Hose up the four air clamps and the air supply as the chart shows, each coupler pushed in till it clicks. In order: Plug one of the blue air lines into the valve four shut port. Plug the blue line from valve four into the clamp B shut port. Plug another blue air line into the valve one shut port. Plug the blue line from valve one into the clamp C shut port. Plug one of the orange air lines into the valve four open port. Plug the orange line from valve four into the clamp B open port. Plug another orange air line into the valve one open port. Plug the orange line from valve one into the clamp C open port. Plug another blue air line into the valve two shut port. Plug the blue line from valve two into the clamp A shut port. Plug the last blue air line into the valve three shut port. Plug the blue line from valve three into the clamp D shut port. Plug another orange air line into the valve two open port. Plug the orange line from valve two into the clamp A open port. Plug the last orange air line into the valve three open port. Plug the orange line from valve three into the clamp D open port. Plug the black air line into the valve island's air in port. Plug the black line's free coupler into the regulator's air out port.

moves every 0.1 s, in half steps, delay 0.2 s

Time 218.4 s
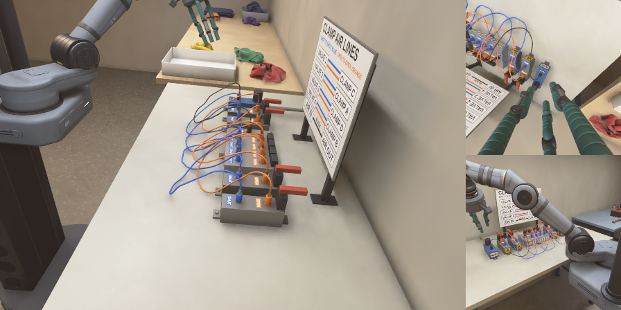C533 R486571556544588479421548539040e421529528

done
